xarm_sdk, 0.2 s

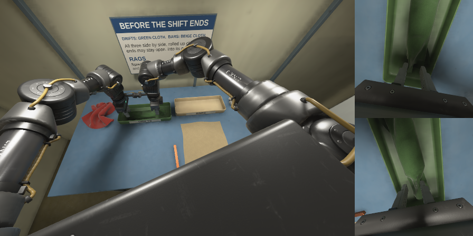R 581 -85 55, 0 0 -100, 95 -30 0, 32. L 637 92 54, 0 0 -100, -95 30 0, 32. Base. Head -23 57. Camera 114 -27 671, 50 -21 -84, -39 -92 0
right.set_servo_cartesian([580.8, -84.5, 54.6, 179.8, -0.2, 72.5])
right.set_gripper_position(248)
left.set_servo_cartesian([636.8, 92.5, 54.2, -179.9, -0.1, -107.6])
left.set_gripper_position(245)
base.move(0.0, 0.0, 0.0)
head.move(-23.0, 57.4)

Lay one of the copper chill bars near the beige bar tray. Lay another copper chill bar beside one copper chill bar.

right.set_servo_cartesian([580.2, -83.2, 70.9, 178.3, 0.0, 72.5])
left.set_servo_cartesian([635.5, 92.0, 70.5, -179.0, -0.2, -107.6])
base.move(0.2, 0.0, 0.0)
head.move(-22.8, 57.3)
